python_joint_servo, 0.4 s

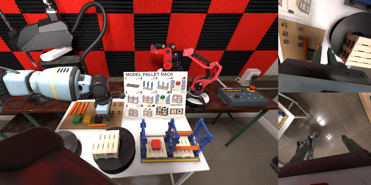R joints 111 87 -65 127 -77 107 -138, 338 -409 313, 0 -1 -100, 0 -100 1, 110. L joints 116 68 -106 117 84 -77 -13, 425 343 129, 0 0 -100, -88 -47 0, 19. Torso joints 430. Base. Head 27 40. Camera 177 39 599, 68 35 -64, 45 -89 0
right.servo_j([1.938, 1.517, -1.140, 2.222, -1.342, 1.873, -2.403])
right.gripper.move(0.110)
left.servo_j([2.029, 1.190, -1.857, 2.043, 1.464, -1.336, -0.220])
left.gripper.move(0.019)
torso.move(0.430)
base.move(0.000, 0.000, 0.000)
head.move(0.470, 0.699)

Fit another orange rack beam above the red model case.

right.servo_j([1.940, 1.516, -1.138, 2.220, -1.342, 1.875, -2.404])
left.servo_j([1.953, 1.262, -1.943, 1.927, 1.405, -1.193, -0.378])
